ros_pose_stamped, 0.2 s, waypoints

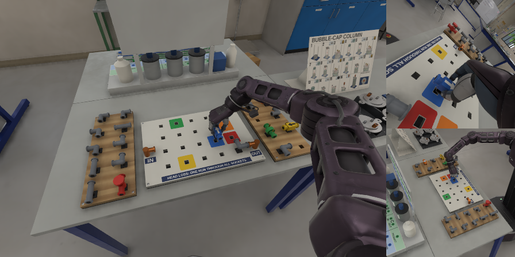R 545 -228 57, 0 0 -100, 1 100 0, 12, tips 13 21 105, 13 54 106, 6 37 58, -8 34 51, -18 34 46. Base. Head -15 47. Camera 128 -23 569, 65 -17 -74, -25 -97 0
pose: {position: {x: 0.5447, y: -0.2280, z: 0.0568}, orientation: {x: -0.004, y: -1.000, z: 0.002, w: 0.000}}
gripper: {position: 0.0115}
thumb: {thumb_x: 0.0130, thumb_y: 0.0213, thumb_z: 0.1047}
index: {index_x: 0.0131, index_y: 0.0539, index_z: 0.1060}
middle: {middle_x: 0.0055, middle_y: 0.0369, middle_z: 0.0576}
ring: {ring_x: -0.0082, ring_y: 0.0344, ring_z: 0.0513}
little: {little_x: -0.0180, little_y: 0.0339, little_z: 0.0463}
base: {forward: 0.0000, left: 0.0000, turn_left: 0.000}
head: {pan: -0.257, tilt: 0.826}

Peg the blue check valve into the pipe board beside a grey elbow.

pose: {position: {x: 0.5449, y: -0.2275, z: 0.0560}, orientation: {x: -0.004, y: -1.000, z: -0.005, w: -0.001}}
gripper: {position: 0.0000}
thumb: {thumb_x: 0.0137, thumb_y: 0.0276, thumb_z: 0.1036}
index: {index_x: 0.0138, index_y: 0.0478, index_z: 0.1042}
middle: {middle_x: 0.0055, middle_y: 0.0368, middle_z: 0.0583}
ring: {ring_x: -0.0082, ring_y: 0.0345, ring_z: 0.0512}
little: {little_x: -0.0177, little_y: 0.0340, little_z: 0.0463}
base: {forward: -0.0001, left: 0.0000, turn_left: 0.000}
